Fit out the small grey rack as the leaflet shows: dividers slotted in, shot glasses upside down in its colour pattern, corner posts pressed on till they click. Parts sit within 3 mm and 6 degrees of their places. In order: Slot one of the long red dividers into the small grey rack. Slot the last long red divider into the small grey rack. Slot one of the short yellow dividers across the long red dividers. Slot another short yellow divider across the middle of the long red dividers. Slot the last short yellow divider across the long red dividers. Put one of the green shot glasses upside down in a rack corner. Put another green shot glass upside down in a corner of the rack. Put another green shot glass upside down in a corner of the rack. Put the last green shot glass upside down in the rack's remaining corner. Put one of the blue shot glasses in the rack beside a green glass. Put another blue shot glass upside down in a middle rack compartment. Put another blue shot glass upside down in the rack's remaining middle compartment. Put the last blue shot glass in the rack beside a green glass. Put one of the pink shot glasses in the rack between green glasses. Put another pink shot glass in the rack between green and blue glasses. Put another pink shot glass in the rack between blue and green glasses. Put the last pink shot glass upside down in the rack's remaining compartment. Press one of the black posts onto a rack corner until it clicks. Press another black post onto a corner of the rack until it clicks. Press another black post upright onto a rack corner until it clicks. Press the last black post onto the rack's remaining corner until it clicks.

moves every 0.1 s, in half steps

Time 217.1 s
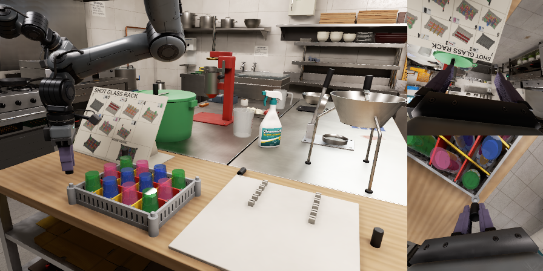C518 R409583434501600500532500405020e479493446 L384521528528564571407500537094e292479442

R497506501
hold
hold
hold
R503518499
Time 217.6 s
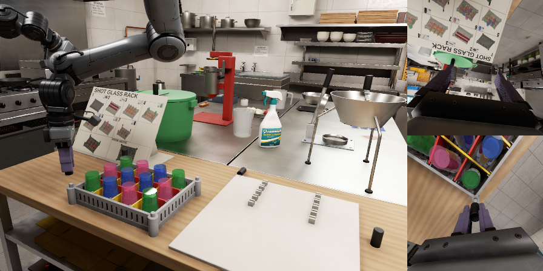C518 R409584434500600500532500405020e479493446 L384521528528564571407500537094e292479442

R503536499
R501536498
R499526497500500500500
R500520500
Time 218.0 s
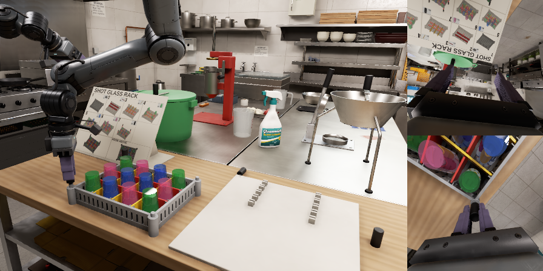C518 R409591434500600500532500405020e478495444 L384521528528564571407500537094e292479442

R500518500
R500518500
R500516500
R500514500
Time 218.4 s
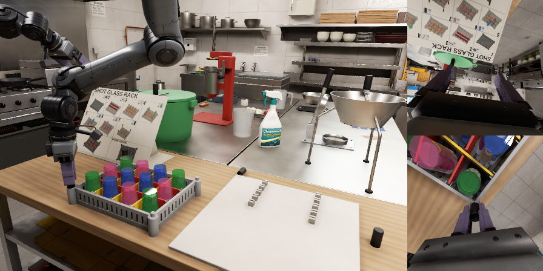C518 R409594434500600500532500405020e478496443 L384521528528564571407500537094e292479442

R500518500
hold
R500518500501502498500
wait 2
R500512500
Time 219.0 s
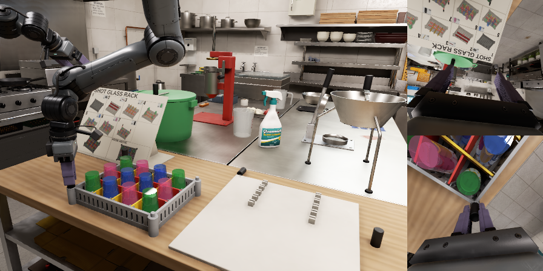C518 R409594434500600500532500405020e478496443 L385521528528564571407500537094e292479442

R500506500
R500500500
R500496500
R500494500
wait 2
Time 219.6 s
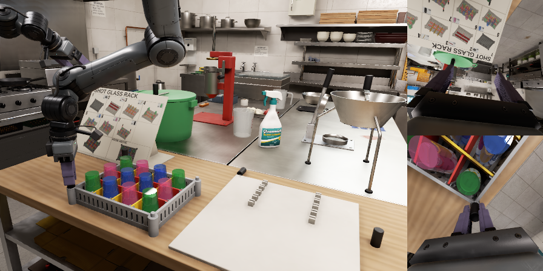C518 R409594434500600500531500405020e479496443 L384521528528564571407500537094e292479442

R500494500499500497517
hold
hold
hold
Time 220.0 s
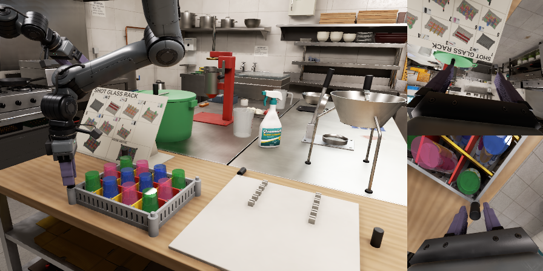C518 R409593434501600500531500405037e478496443 L384521528528564571407500537094e292479442

R500502500
hold
R500488500
R500464500
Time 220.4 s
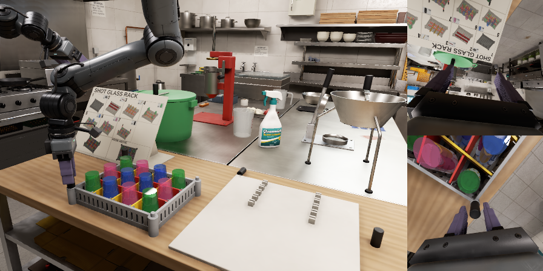C518 R409591434501600500531499405037e478496443 L384521528528564571407500537094e292479442

R508438503e511480519
R518416509e517458540
R539422521500494500503e529432558
R567452532499488502500e557426555
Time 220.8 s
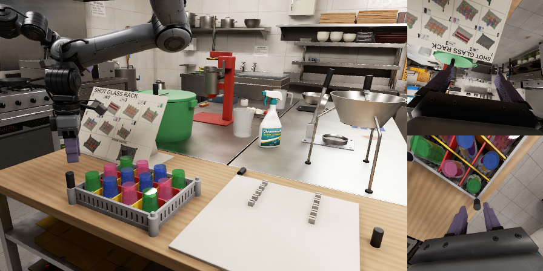C518 R415575437500600500534500406037e482487451 L384521528528564571407500537094e292479442

R590480538496484502500e587440531
R598494540496482502500
R596498544496482502500
R597500545495484504500e604472480
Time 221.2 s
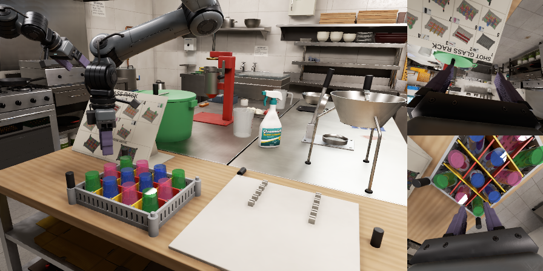C518 R436573446499600497546498411040e502476455 L384521528528564571407500537094e292479442

R597500545497484505500
R598500543498484503500
R598500543498484503500
R598502543498484503500
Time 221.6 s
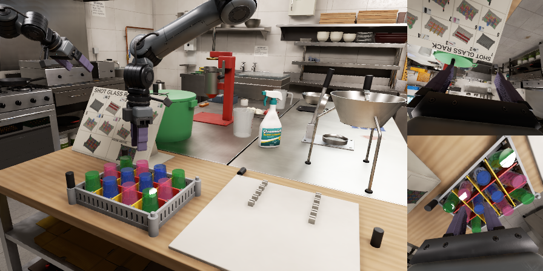C518 R458574456496600495557498418040e523469448 L384521528528564571407500537094e292479442

R598500543498484503500
R596500544498484503500
R597500545496484502500e542460480
R598500543496484502500
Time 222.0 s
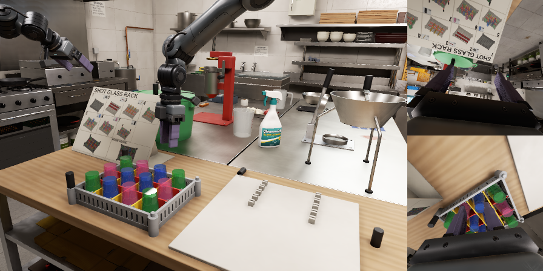C518 R480574465495600492567498426040e534461442 L384521528528564571407500537094e292479442

R597500545498484503500
R597500542498484503500
R598500543499482502500
R598500543499484502500
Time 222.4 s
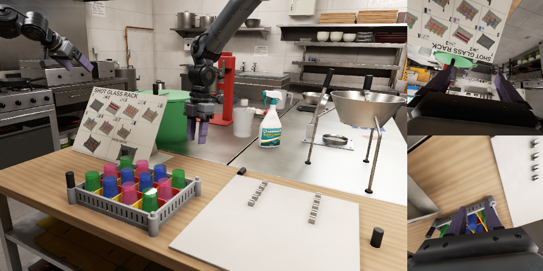C518 R501574474494599490576498435040e540455439 L384521528528564571407500537094e292479442

R597500545498484503500
R598500543496484502500
R597500542496484502500
R597498545498484503500
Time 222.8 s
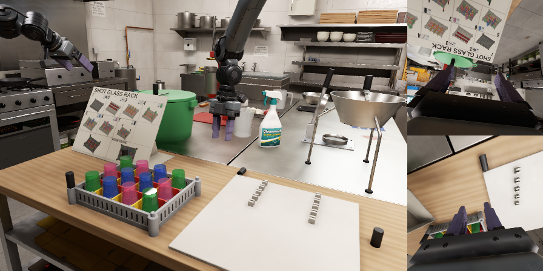C518 R523574484492599486583499444040e539453440 L384521528528564571407500537094e292479442

R594500543499484502500e480516516
R586500540499484502500e471524522
R571502530499488502500e467524524
R551500524499492502500e468522520
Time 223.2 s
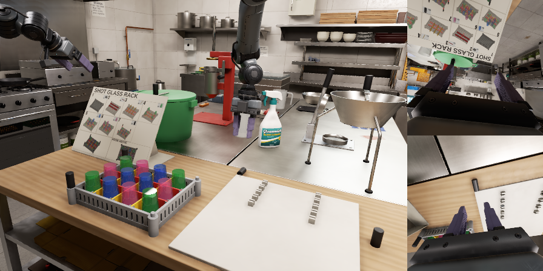C518 R541574491492598485588500453040e534457445 L384521528528564571407500537094e292479442

R530500513e477518513
Re491510503
R502500501501498498500
hold
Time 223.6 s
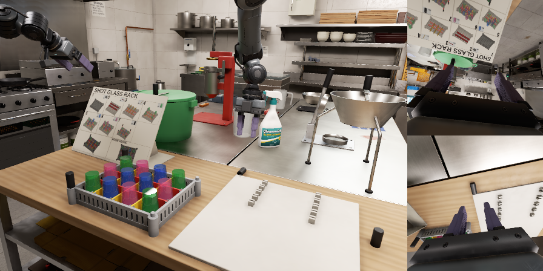C518 R543574492492598484589500455040e531460446 L384521528528564571407500537094e292479442

hold
R500504500 L500504500
R500516500e499516502 L500516500e498514503
R500532500e499534502 L500532500e498530503
